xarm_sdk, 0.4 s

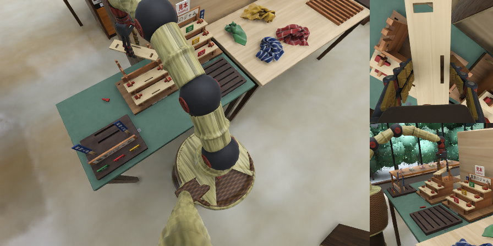R 792 -12 222, 1 0 -100, 60 -80 0, 71. Base. Camera 27 160 911, 29 -21 -93, -57 -82 0
arm.set_servo_cartesian([792.5, -11.6, 222.5, 180.0, -0.3, 36.8])
arm.set_gripper_position(459)
base.move(0.0, 0.0, 0.0)

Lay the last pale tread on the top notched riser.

arm.set_servo_cartesian([778.9, -7.5, 223.6, 179.8, -0.1, -3.9])
arm.set_gripper_position(378)
